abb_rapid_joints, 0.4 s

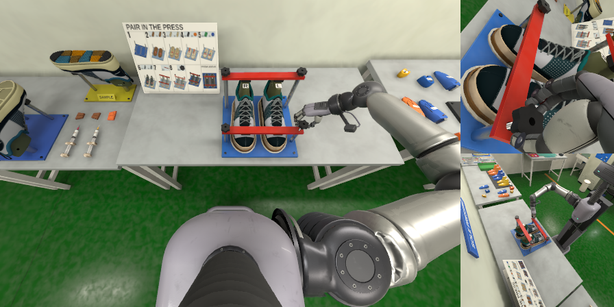R joints 100 79 70 95 -55 -61 -67, 457 -287 947, 1 0 -100, 34 94 0, 29, tips 12 17 104, 20 59 106, 5 59 106, -8 36 47. Torso joints 798. Base. Head 0 66. Camera 110 -3 1447, 41 0 -91, 0 -100 0
MoveAbsJ [100.3,79.1,69.7,94.8,-54.7,-60.8,-67.0], vmax, fine, tool0;
g_MoveTo 29.2;
Set_thumb [12.5,17.3,104.3];
Set_index [20.4,59.1,105.6];
Set_middle [5.0,59.2,105.6];
Set_ring [-8.5,36.0,46.7];
Set_torso [798.0];
Set_base [0.0,0.0,0.0];
Set_head [0.0,65.9];

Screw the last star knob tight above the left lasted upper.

MoveAbsJ [99.1,78.8,69.1,94.4,-53.7,-59.4,-68.4], vmax, fine, tool0;
g_MoveTo 14.6;
Set_thumb [14.5,38.3,98.4];
Set_index [18.9,48.8,103.4];
Set_middle [5.3,48.7,102.2];
Set_ring [-8.5,36.1,46.6];
Set_base [0.0,-0.2,0.0];
Set_head [0.1,65.9];
